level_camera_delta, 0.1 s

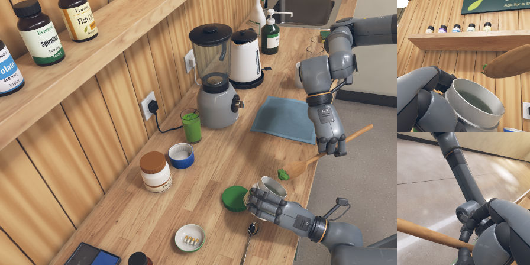R 287 638 617, 9 100 0, 4 0 -100, 0, tips 17 34 107, 25 54 109, 6 45 63, -14 42 56. L 98 716 538, -63 26 73, 63 72 29, 86, tips 17 11 122, 28 -92 126, 6 -93 126, -17 -91 121. Camera 1721, -7 65 76, 99 11 0

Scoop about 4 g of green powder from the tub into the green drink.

R495499504499506500501t505516493i499484488m500500500r500500500 L500500500500500500485t501457503i498523499m500526495r501505500
